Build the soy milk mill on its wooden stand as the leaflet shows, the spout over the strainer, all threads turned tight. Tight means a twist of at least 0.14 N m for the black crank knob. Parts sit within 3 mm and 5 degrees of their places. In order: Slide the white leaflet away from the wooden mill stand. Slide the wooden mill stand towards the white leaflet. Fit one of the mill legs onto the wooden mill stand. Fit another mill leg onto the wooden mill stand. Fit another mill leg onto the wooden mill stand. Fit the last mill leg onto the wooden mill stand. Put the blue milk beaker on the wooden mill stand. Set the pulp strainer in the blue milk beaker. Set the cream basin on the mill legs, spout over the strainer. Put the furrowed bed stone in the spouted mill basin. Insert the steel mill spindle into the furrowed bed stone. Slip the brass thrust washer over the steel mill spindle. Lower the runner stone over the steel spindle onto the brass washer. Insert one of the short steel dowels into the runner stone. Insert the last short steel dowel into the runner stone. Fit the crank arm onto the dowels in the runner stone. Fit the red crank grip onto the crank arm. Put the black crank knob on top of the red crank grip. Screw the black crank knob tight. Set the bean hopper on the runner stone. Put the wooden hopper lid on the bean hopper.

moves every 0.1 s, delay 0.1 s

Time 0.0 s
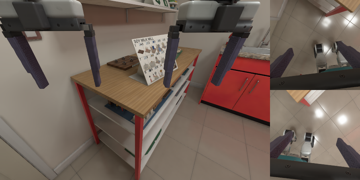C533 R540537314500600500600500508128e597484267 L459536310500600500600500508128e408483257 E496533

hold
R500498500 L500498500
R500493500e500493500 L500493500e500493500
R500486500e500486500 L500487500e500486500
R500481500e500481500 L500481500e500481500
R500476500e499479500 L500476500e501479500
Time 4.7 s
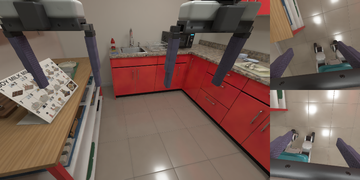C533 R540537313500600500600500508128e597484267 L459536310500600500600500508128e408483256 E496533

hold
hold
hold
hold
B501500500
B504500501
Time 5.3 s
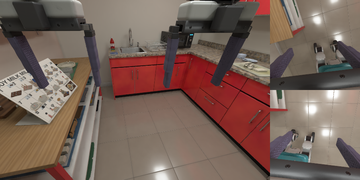C533 R539537314500600500600500508128e597484267 L459536310500600500600500508128e408483257 E496533

B508500501
B512500501
B517500502
B521500503
B525500503
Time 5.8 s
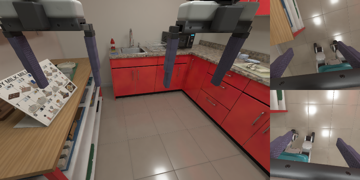C533 R539537314500600500600500508128e597484267 L459536310500600500600500508128e408483257 E496533

B528500503
B532500504
B536500505
B540500505
B544501505
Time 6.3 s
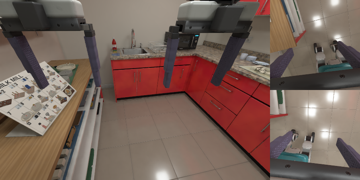C533 R539537314500600500600500508128e597484267 L459536310500600500600500508128e408483257 E496533

B547501506
B550500507
B553500507
B556500507
B559500507
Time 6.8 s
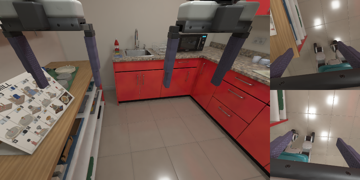C533 R539537314500600500600500508128e597484267 L459536310500600500600500508128e408483257 E496533

B562500507
B564501508
B566501509
B568501509
B569500508
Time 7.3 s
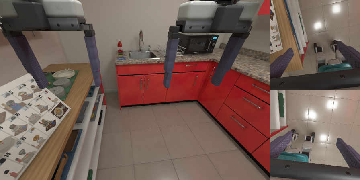C533 R540537314500600500600500508128e597484267 L459536310500600500600500508128e408483257 E496533

B571500508
B572501509
B573501510
B574501510
B575501509
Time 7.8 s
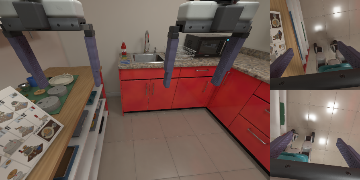C533 R540537314500600500600500508128e597484267 L459536310500600500600500508128e408483257 E496533

B575500509
B575500509
B575501510
B575501510
B574501509
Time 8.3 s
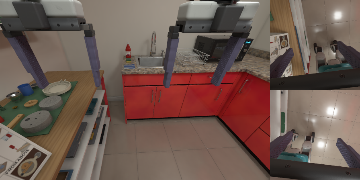C533 R539537314500600500600500508128e597484267 L459536310500600500600500508128e408483257 E496533

B573500509
B572500509
B571501509
B569501509
B567501508
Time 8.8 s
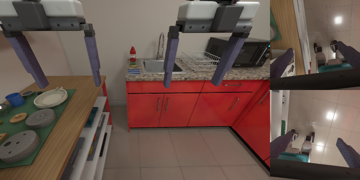C533 R539537314500600500600500508128e597484263 L459536310500600500600500508128e409483253 E496533

B565500508
B564500508
B561500508
B558501507
B555501507
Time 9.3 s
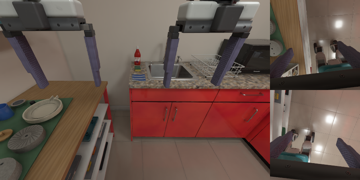C533 R539537314500600500600500508128e597484263 L459536310500600500600500508128e409483254 E496533

B553500507
B550500506
B546500506
B542500505
B539500505
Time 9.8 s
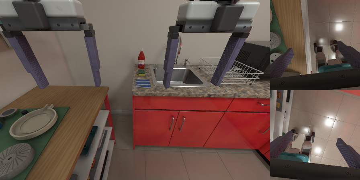C533 R540537314500600500600500508128e597484267 L459536310500600500600500508128e408483257 E496533

B536500504
B532500504
B528500504
B524500503
B519500502
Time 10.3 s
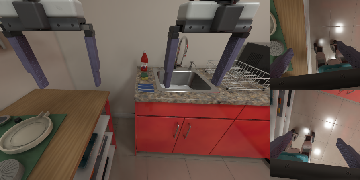C533 R540537314500600500600500508128e597484267 L459536310500600500600500508128e408483257 E496533

B515500502
B511500502
B507500501
hold
hold
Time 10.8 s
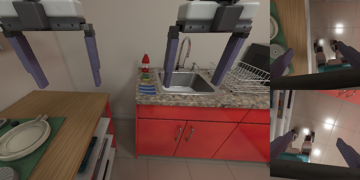C533 R539537314500600500600500508128e597484267 L459536310500600500600500508128e408483257 E496533

hold
E506501
E525505
E555510
E588516
